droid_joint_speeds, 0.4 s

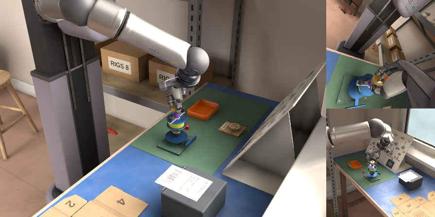R joints 107 30 47 82 -31 -73 -118, 446 -84 132, 1 -1 -100, -81 59 -1, 22, tips 13 22 104, 20 55 105, 5 58 105, -9 36 46. Torso joints 742. Base. Camera 932 -831 652, -50 70 -51, 82 57 -1

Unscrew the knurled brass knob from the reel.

[-0.03, -0.40, 0.01, -0.14, -0.49, -0.53, -1.10, 0.92, -0.001, -0.014, 0.007, 0.001, 0.008, 0.003, 0.000, 0.009, 0.004, 0.000, 0.000, 0.000, 0.000, 0.000, 0.000, 0.000]
